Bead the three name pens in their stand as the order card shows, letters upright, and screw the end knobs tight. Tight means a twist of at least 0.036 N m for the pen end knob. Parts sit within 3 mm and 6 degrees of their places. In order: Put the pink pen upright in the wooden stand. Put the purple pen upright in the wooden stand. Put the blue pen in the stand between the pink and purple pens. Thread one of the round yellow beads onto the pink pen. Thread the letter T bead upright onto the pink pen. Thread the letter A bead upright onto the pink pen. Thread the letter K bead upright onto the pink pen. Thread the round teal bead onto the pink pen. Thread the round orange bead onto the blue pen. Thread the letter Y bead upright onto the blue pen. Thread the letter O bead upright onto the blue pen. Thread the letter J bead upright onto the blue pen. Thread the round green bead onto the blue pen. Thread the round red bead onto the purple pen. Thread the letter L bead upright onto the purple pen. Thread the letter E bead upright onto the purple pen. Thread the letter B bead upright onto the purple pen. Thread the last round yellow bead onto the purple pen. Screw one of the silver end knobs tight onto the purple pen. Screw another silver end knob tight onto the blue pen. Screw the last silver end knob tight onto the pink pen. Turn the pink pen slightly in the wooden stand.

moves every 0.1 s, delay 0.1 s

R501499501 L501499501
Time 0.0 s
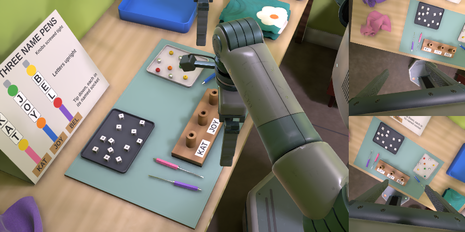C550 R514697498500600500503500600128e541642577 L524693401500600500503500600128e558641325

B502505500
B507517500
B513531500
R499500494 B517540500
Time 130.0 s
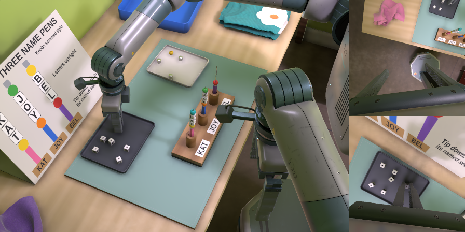C550 R454767466500600500502500600014e510675527 L538693371500600500503500600128e567646294

R537444512499507500500
R551442518500510500500e520454541
R559444520500510499500
R565449522500510499500
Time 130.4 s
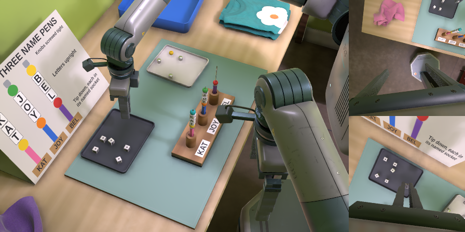C550 R462753469499600500508500600014e514665535 L538693371500600500503500600128e567646294

R568453523500510498500
R570456524500510498500
R572458525500510498500e534468541
R573461525500510498500e536469540
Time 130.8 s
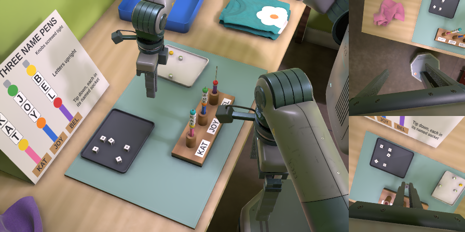C550 R482738476499600500519500598014e523653550 L538693371500600500503500600128e567646294

R574463525500510499500e538471538
R576467525500510498500e538475536
R575471525500510498500e539478535
R568479523500508498500e534485531
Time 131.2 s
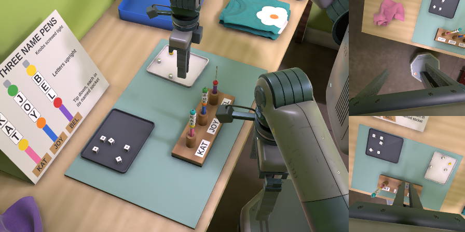C550 R508725485499600500531501595014e538641565 L538693371500600500503500600128e567646294

R556487519
R538494513
hold
hold
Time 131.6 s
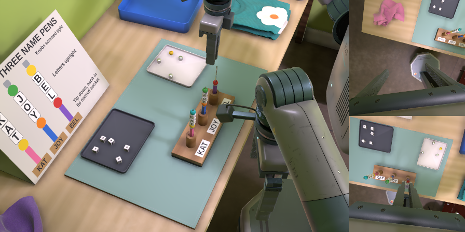C550 R524720491499600499536501593014e545639572 L539693371500600500503500600128e567646294

R503499501
hold
hold
hold
R503505499
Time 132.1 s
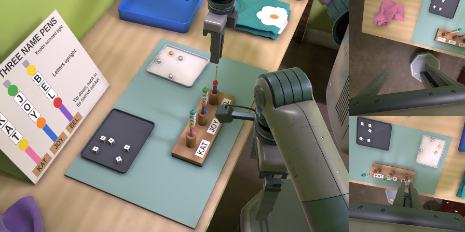C550 R525720491500600500536500593014e545639572 L538693371500600500503500600128e567646294

R505511498
R505515498
R504514499
R502515500
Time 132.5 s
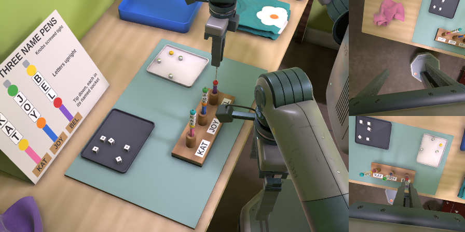C550 R526724490500600500536500593014e544640572 L538693371500600500503500600128e567646294

R502518501
R501530501e490514497
R501541501500500501500
R501541500
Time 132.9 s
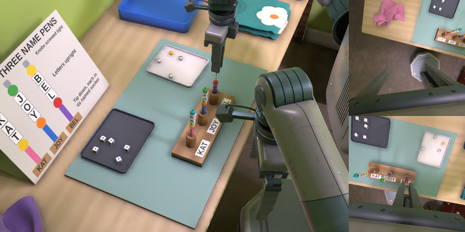C550 R526732490500600500536500593014e541644571 L538693371500600500503500600128e567646294

R501532500
R502518500
R502508500
hold
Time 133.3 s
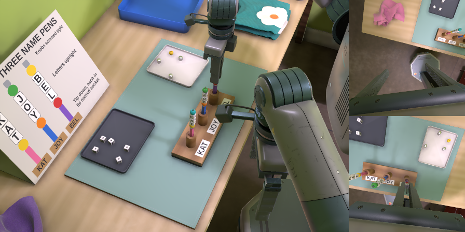C550 R526741490500600500536500593014e538649571 L538693371500600500503500600128e567646294

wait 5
R500500500
hold
hold
hold
R501500501500500500510
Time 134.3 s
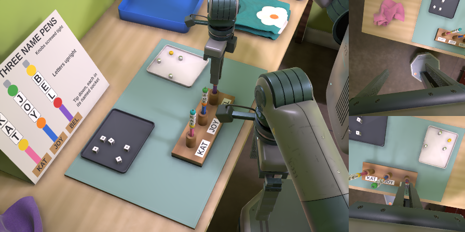C550 R526741490500600500536500593014e538649571 L538693371500600500503500600128e567646294

hold
hold
R501499500
R499498500
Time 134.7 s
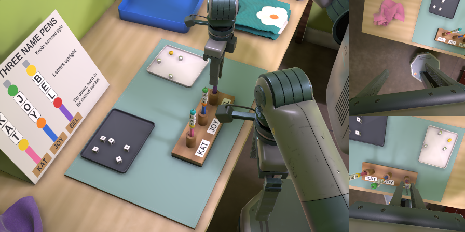C550 R526741490500600500536500593024e538649571 L538693371500600500503500600128e567646294

R486493503
R469487505e501496498
R448482501500503500500e495495491
R432481494500506500500e486494480
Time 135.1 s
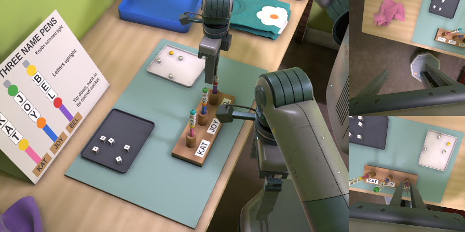C550 R518738491500600500536500593024e538648570 L538693371500600500503500600128e567646294

R422485483500508500500e474498466
R418491474500509501500e466502455
R419499466500509501500e461507447
R421505460500510501500e459512440
